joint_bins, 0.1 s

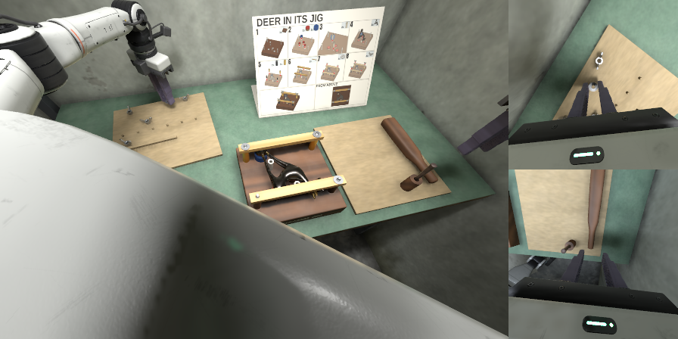R joints 100 24 -117 43 -67 83 -23, 629 -298 163, 0 0 -100, 61 -79 0, 44. L joints 73 57 -82 42 -92 79 -18, 511 588 47, 1 1 -100, -5 -100 -1, 23. Torso joints 367. Base. Head 28 59. Camera 130 31 540, 46 24 -86, 46 -89 0

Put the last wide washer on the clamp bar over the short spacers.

128 128 128 128 128 128 128 88 128 137 127 153 125 128 139 0 128 128 128 128 128 128
